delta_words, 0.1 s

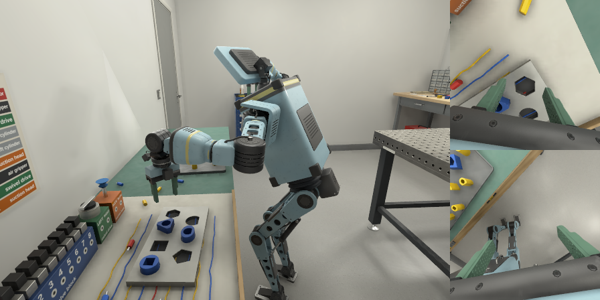R 177 195 1631, 0 100 0, 49 0 87, 110. L -233 441 787, -1 100 -1, 75 1 66, 66. Base. Camera 528, -1 33 94, 100 4 0

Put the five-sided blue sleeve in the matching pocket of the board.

R down 1 tipaway 0 L left 2 down 2 away 74 tipaway 1 cw 1 B500500500
